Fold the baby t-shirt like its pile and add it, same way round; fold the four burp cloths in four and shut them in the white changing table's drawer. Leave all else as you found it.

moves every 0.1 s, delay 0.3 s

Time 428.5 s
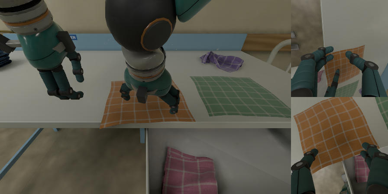C534 R501550320504586552596510476111t500435647i512565648m488563647e556452288 L458538322500592539500461592030t500524646i512477647m488477647e402440275 E500534

R512499496498507507500t500503500i500498500m500497500
R512498496498506507500t500502499i500498499m500499499
R512498496498506507500t500502500i500499500m500499500
R512499496497507507500t500505501i500497501m500496501
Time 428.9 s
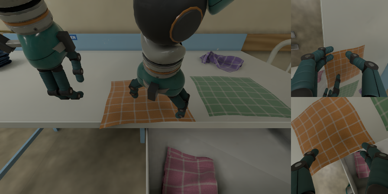C534 R506550319500588548592519465110t500436646i512564647m488562647e564452288 L458538322500592539500461592030t500524646i512477647m488477647e402440275 E500534

R512499497497507507500t500499500i500500499m500499500
R512499497498507507500t500503500i500497500m500496500
R512499496498507506500t500500499i500499499m500499499e517499496
R511499496497507506500t500503500i500496500m500497500e516498496
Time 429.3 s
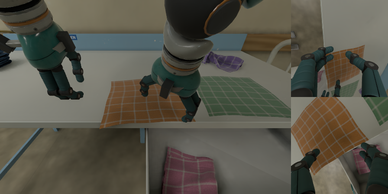C534 R511549317495589545585527455103t500441646i512561647m488559647e574453287 L458538322500592539500461592030t500524646i512477647m488477647e402440275 E500534

R510498497498507507500i500496500e518500495
R510499497498507507500t500502500i500498500m500497500
R510499497498507507500i500497500m500497500 Li500499500m500499500
R509500497497507507500t500503500i500496500m500497500 L502502498501500500500
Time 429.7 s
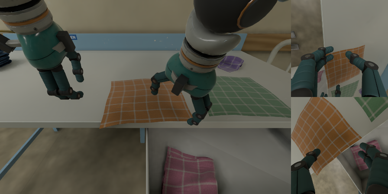C534 R516548316491590543577533445098t500442646i512558647m488556647e582452285 L458538322500592539500461592030t500524646i512477647m488477647e402440275 E500534

R508500497497507507500t500499500i500499500m500499500 L504504497502500500500
R507499498498507507500t500503500i500497500m500496500 L505505496503500500500
R507499498498507507500t500502500i500497500m500497500 L505505496503500500500t500501500
R506500498498507507500t500504500i500496500 L505506496503500500500
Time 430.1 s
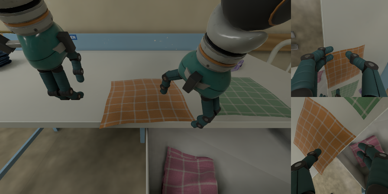C534 R520548315486590541567539436093t500444646i512554647m488553647e590453282 L458538321500592540500460592031t500524646i512476647m488477647e402441275 E500534

R504500498498506507500t500500499i500499500 L506506496503500500500
R503500498498507507500t500504500i500497500m500496500 L506506495503500500500
R503500499498508507500t500501500i500497500m500497500 L506506495503500500500t500501500i500499500m500499500
R502502498501510505500t500504500i500496500m500497500 L508508494504500500500
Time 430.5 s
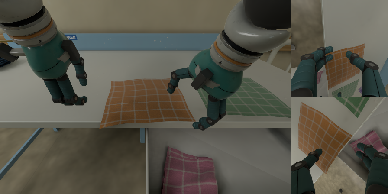C534 R523547314480590540555543429087t500447646i512551647m488551647e597455279 L460541320500590544500456590032t500525646i512476647m488476647e403443277 E500534

R501503498505512502500t500501500i500499500 L511511492505500500500t500501500i500499500m500499500
R500505498507514501500t500505500i500496500m500495500e497516503 L513512491505500499500
R500507499507514502500i500495500m500495500e495518503 L512512491505500499500t500501500i500499500m500499500
R500509499507514502500i500495500m500495500e493520504 L512512491506500500500
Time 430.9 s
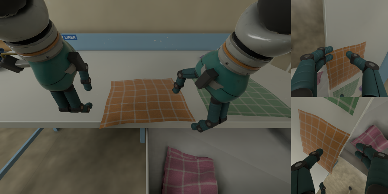C534 R524548313479588542541547422082t500449646i512548647m488548647e601458277 L464544317500587549500451587033t500526646i512475647m488476647e405447279 E500534

R500510498507514502500t500506500i500495500m500495500 L512512491506500500500t500502500i500499500m500498500
R500509498507514501500t500502500i500495500m500496500 L511511492506500500500e514516507
R500509499507514501500t500506500i500495500m500495500 L510511492506500500500i500499500
R499509499507515502500i500495500m500495500 L510511492505500500500i500499500
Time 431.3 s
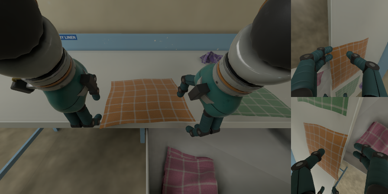C534 R524551313487583554523556420073t500453646i512544647m488543647e599466278 L469549313500583556500444583035t500526646i512475647m488475647e410454282 E500534

R499508498507514502500t500504500i500496500 L509509493505500500500
R499503499505508501500t500501500i500499500m500499500 L505505496
R500501500t500504500i500497500m500497500
Rt500503500i500499500m500499500 L500500500
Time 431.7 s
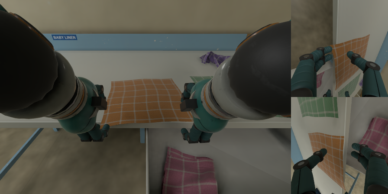C534 R525555312497577564503564423061t500459646i512538647m488537647e595477280 L474554310500578563500437578037t500528646i512474647m488473647e415462285 E500534

Rt500504500i500497500m500497500
Rt500501500i500499500m500501500
hold
Ri500501500
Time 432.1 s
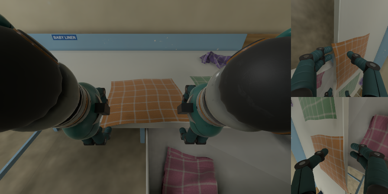C534 R525555312500575566500566425055t500463646i512536647m488535647e593480280 L474555310500577564500436577038t500528646i512473647m488473647e417464285 E500534

R501501500
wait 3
R501505501 L500505501
R502511501i500499500 L500511501
R503514501 L501515501
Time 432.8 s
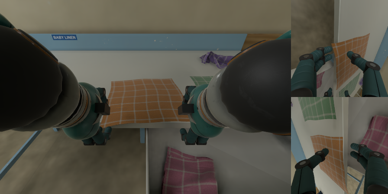C534 R525556312500575566500566425055t500463646i512536647m488536647e593480280 L474555310500577564500436577038t500528646i512473647m488473647e417464285 E500534

R503514502 L501514502e505509502
R503514502e498505500 L501514501e505508501
R503514501m500499500 L501513501
R502509501 L501510501
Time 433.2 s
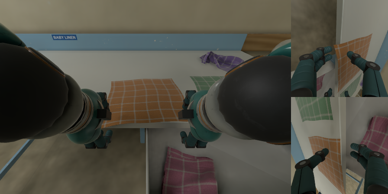C534 R526559313500575566500566425055t500463646i512536647m488536647e593483279 L475558310500577564500436577038t500528646i512473647m488473647e417468285 E500534

R502507500t500501500 L500507501
R501503500t500504499i500497499m500497499 L500503500
R500501498t500503500i500497500m500497500
R500501496t500504499
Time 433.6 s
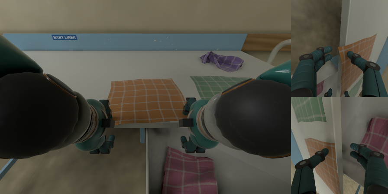C534 R527565314500575566500566425055t500463646i512535647m488535647e593485279 L475564311500577564500436577038t500528646i512473647m488473647e419472286 E500534

R499500495t500503500i500498500m500498500 Lt500499499
R499499494t500504500i500498500m500498500
R499499494i500498500m500497500
R499499495i500498500m500498500
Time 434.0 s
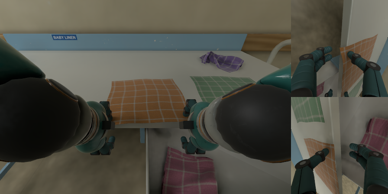C534 R527565313500575567500567425052t500464646i512533646m488533646e593486279 L475565311500577564500436577038t500529646i512473647m488473647e419472286 E500534

R500500496t500507498i500495499m500495499
R500500498t500503500i500499500m500499500 Lt500498500
Rt500506499i500496500m500496500
Rt500501501i500501501m500502501
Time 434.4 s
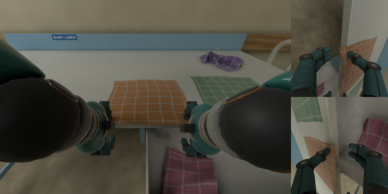C534 R527565311500575566500566425047t500466646i512531646m488530646e593486278 L475565311500577564500436577039t500529645i512473647m488473647e419472286 E500534

Rt500501500
Ri500500501m500500501 Lt500497500i500502500m500502500
R500500501t500504499i500497499m500496499 L500500501t500497499i500504499m500504499
R500498503t500504500i500496500m500496500 L500499501t500497500i500504500
R500497504t500505500i500495500m500495500 L500499501i500502499
R500497503t500505500i500495500m500495500 L500499501t500494499i500504499m500504499
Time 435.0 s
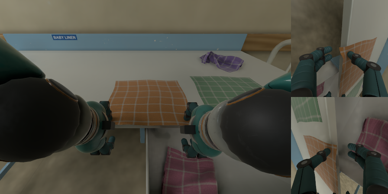C534 R527565310500575567500567425044t500468646i512529647m488529647e593487278 L475565311500577564500436577038t500528645i512474647m488474647e419472286 E500534

R500498503t500505500i500495500m500495500 L500498501t500495500i500503500m500503500
R500498503t500505500i500495500m500495500 L500498502i500504500m500504500
R500498502t500505500i500496500m500496500 L500499502t500496501i500503501m500503501
R500498502t500505500i500495500m500495500 L500499502t500499500i500501500m500501500
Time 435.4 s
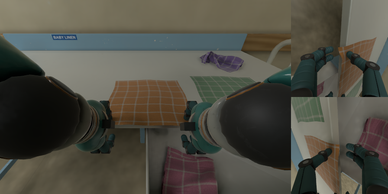C534 R527564311500575566500566425034t500473645i512524647m488524647e593486279 L475564311500577564500436577031t500526645i512478646m488477646e419472286 E500534

R500498502t500505500i500496500m500496500 L500498502t500494498i500504499m500504499
R500498502t500505500i500495500m500495500 L500498502t500495500i500505500m500505500
R500496500t500505500i500495500m500495500 L500497501
R500495500t500505500i500495500m500495500 L500495500t500497501i500504501m500504501
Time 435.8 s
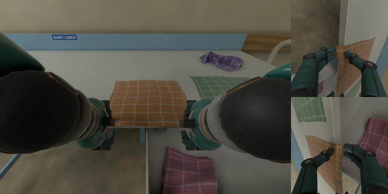C534 R527563312500575566500566425023t500478646i512518647m488518647e593485279 L475563312500577564500436577023t500521646i512481647m488481647e419471286 E500534

R500495501t500505500i500495500m500494500 L500495500t500496500i500505500m500505500
R500495501499500500500t500505500i500495500m500494500 L500495501t500495500i500505500m500505500
R499493499497500500500t500505500i500494500m500494500 L499492500497500500500t500495500i500506500m500505500
R499489497494500500500t500505500i500494500m500494500e499486503 L499489498495500500500t500495500i500505500m500505500e498482500
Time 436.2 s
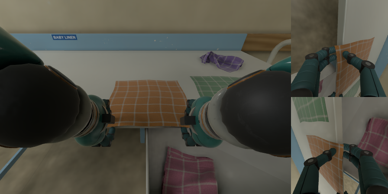C534 R527561312500575566500566425012t500484646i512513647m488513647e594484279 L475562312500577564500436577013t500516646i512486647m488486647e418470286 E500534

R498487496493500500500t500505500i500494500m500494500e500483504 L499487496494500500500t500495500i500505500m500505500
R498486496493500500500t500505500i500494500m500494500e500484503 L499486495493500500500t500495500i500506500m500506500
R498486495493500500500t500505500 L499486495493500500500t500495500i500506500m500506500
R498484495493500500500t500506499i500496499m500496499 L499485495493500500500t500494499i500506499m500506499
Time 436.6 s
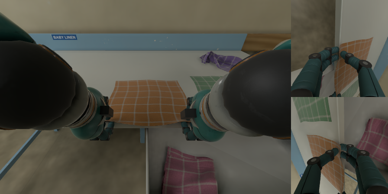C534 R526558312500578563500563422000t500490646i512506647m488506647e594480279 L475558312500579561500439579001t500510645i512492647m488491647e418465286 E500534

R498485493492501500500t500504498i500496498m500495498 L498485493492500500500t500497498i500504498m500503498
R498484491492501500500t500509496i500492496m500492496 L498484492492501501500t500492496i500508496m500507497
R498483490492500500500t500512494i500489495m500489495 L498483490491500501500t500488494i500511495m500510495
R498483490491500500500t500513494i500489495m500488495 L498483489491500500500t500486494i500512495m500511495e495478494
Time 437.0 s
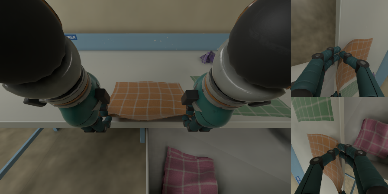C534 R525551309500584555500555416000t500492647i512504648m488504648e595473280 L474552309500585553500447585000t500507647i512495648m488495648e415457285 E500534

R497484491491500500500m500489495 L497484491491500500500
R497485493491500500500 L497485493491500500500
R499488495492500500500 L498487495492500500500
R499489497493500500500 L498489497493500500500
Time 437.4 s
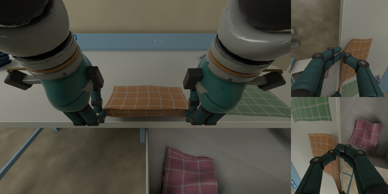C534 R525544305500590544499544410000t500494646i512502647m488502648e595467280 L473545305500591542500458591000t500506646i512497647m488497647e413448282 E500534

R499490498493500500500e498488501 L498490498493500501500
R498491499493500500500e498489501 L498491499493500501500
R499491503493501500500 L499492503493500500500
R499491508494501500500 L500491508494500500500
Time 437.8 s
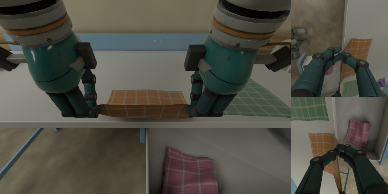C534 R524539302500595533500533405000t500494646i512502647m488502648e596462280 L472539302500595530500470595000t500506646i512497647m488497647e410442280 E500534

R500491513493500500500 L500491513494500500500e502494498
R500492516493500500500 L500492517493500500500e504496500
R500492520494500500500 L500492520493500500500
R500494520493500500500 L500494521493500500500
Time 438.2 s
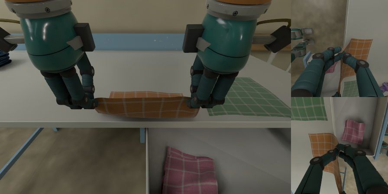C534 R523535303500597523499523403000t500494646i512501647m488502648e595458280 L472535303500598521501479598000t500506646i512497647m488497647e410439279 E500534

R500492520494500500500 L501493520494500500500
R500493517494500500500 L501494516494500500500
R500496509 L500496509m500509496
R500499503
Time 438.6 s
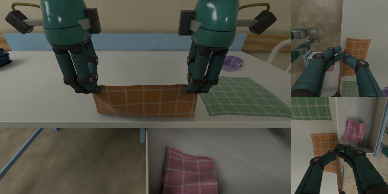C534 R523531311500599513499513401000t500494646i512501647m488502648e593457281 L472532311500599510501490599000t500506646i512497647m488497647e411439279 E500534

hold
hold
hold
hold
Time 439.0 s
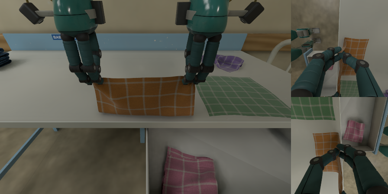C534 R523529315500600507500507400000t500494646i512501647m488502648e591457282 L472530315500600505501495600000t500506646i512497647m488498647e413441280 E500534

hold
L500501501
hold
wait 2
R500502504498500500500 L500501505499500500500
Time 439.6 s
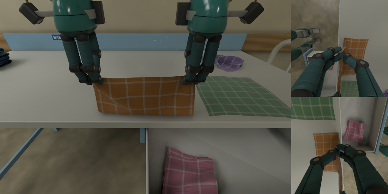C534 R523530316500600507500507400000t500494646i512501647m488502648e591457282 L472530316500600505501495600000t500506646i512497647m488498647e413441280 E500534

R501504509497500500500 L500503510498500500500
R501506511497500500500 L501505513497500500500
R501506512497500500500 L502505514
R501506512497500500500 L502505515498500501500
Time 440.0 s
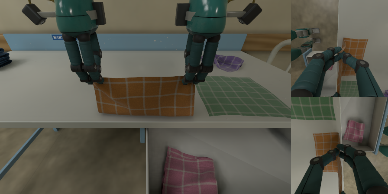C534 R523530317500600506499506400000t500494646i512501647m488502648e591457282 L472530317500600504501496600000t500506646i512497647m488498647e413441281 E500534

R501507513497500500500 L501506515
R501510515 L501509517499500500500
R501512517 L501512518
R501514519 L501515518
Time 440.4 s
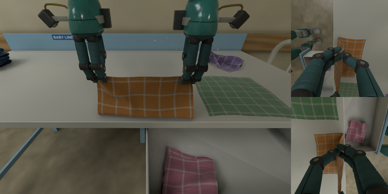C534 R524533322500600501500501400000t500494646i512501647m488502648e588460284 L473533323499600500501500600000t500506646i512497647m488498647e417445283 E500534

R501516519 L501517519
R501518519 L502518519
R501519519 L501519518
R501520518 L501520518
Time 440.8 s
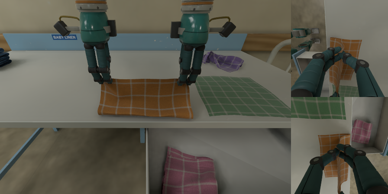C534 R524538330500600500499500400000t500494646i512501647m488502648e583464285 L473538331500600500501500600000t500506646i512497647m488498647e421451286 E500534

R500520517 L501520517
R500520515 L500520515
R500518513 L500518513
R500515509 L500515509
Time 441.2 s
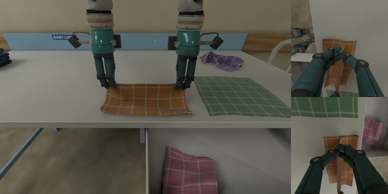C534 R525547337500600500499500400000t500494646i512501647m488502648e578470287 L473547339500600499501501600000t500506646i512497647m488498647e427459288 E500534

R500511506 L500512506
R500508504 L500509504
R500507503 L500508503
R500504502 L500505502
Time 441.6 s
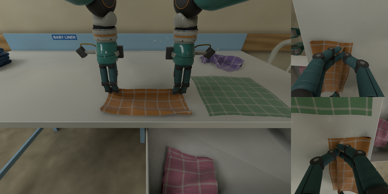C534 R525554342500600500499500400000t500494646i512501647m488502648e571475287 L473554344499600500501500600000t500506646i512497647m488498647e433467289 E500534

hold
hold
L500500500
hold
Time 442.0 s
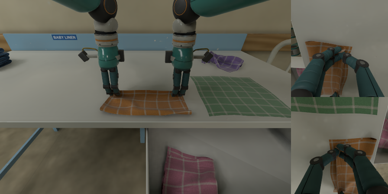C534 R525557344500600500499500400000t500494646i512501647m488502648e569477287 L473557345499600500501500600000t500506646i512497647m488498646e435470289 E500534

hold
Rt500511495i500492496m500491495 Lt500490495i500509496m500507497
Rt500504497i500499498m500499497 Lt500497497i500502497m500500498
Rt500496499i500508499m500507499 Lt500504499i500494499m500493500
Rt500493500i500510500m500509500 Lt500507500i500491500m500491501
Rt500493500i500510500m500509500 Lt500507501i500492500m500491501
Li500495500m500495500
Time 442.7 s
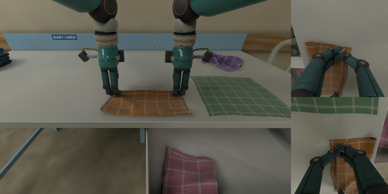C534 R525557344500600500499500400000t500494645i512502646m488503647e569477287 L473557345499600500500500600000t500506645i512496647m488497646e434470289 E500534

Rt500499500i500502500m500502500 Lt500501500i500498500m500498500
hold
Rt500498500i500502500m500502500 Lt500502500i500498500m500498500
hold
